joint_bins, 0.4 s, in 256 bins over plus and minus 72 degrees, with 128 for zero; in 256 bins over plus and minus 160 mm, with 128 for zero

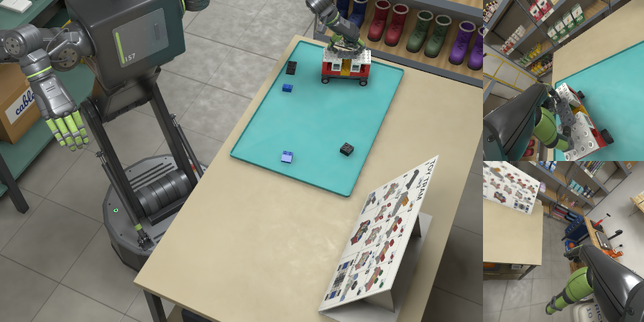R joints 6 114 31 117 -73 79 -142, 367 -325 1263, 0 0 -100, 100 0 0, 96, tips 15 -12 123, 21 106 124, 4 106 125, -13 107 122, -28 104 102. L joints 82 111 -103 106 52 -46 61, 298 634 928, 0 1 -100, -69 -72 -1, 34, tips 14 -14 109, 15 -83 112, 6 -44 72, -10 -41 64, -21 -39 58. Torso joints 457. Base. Camera 1391 -531 2323, -52 34 -78, 58 81 -3

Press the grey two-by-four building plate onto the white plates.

128 128 128 128 128 128 128 255 128 128 128 128 128 128 128 128 128 128 128 128 128 128 128 128 131 136 130 134 122 122 97 128 129 129 128 128 128 128 128 128 128 128 129 128 128 128 128 128 128 128
